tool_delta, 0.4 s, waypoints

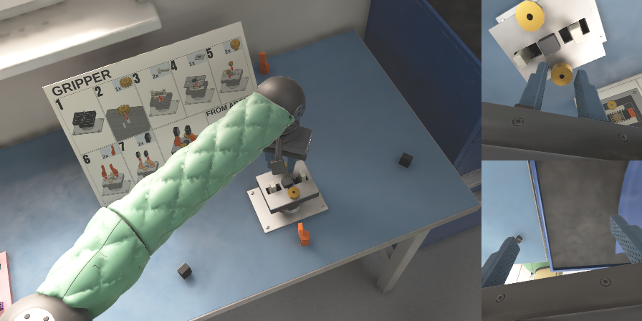R 413 605 814, 0 100 0, 88 0 48, 110. L 14 860 507, 0 100 0, -95 0 31, 33. Camera 969, -7 85 52, 100 8 0

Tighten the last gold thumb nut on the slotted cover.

R500500500500500500500 L500500499500500400501
